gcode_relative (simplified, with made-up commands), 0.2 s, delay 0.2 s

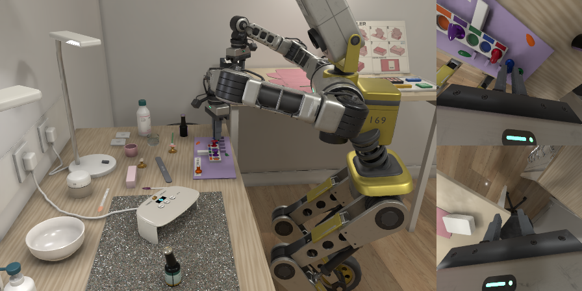R 385 -376 919, 0 0 -100, 50 87 0, 35. L 425 -49 789, 0 0 -100, 52 -86 0, 12. Base. Camera 240 1172 1314, 13 -90 -42, -99 -15 0

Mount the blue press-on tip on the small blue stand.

T2 G91 G1 X-0.2 Y0.5 Z17.9 A0.0 B0.0 C0.0 S9.1
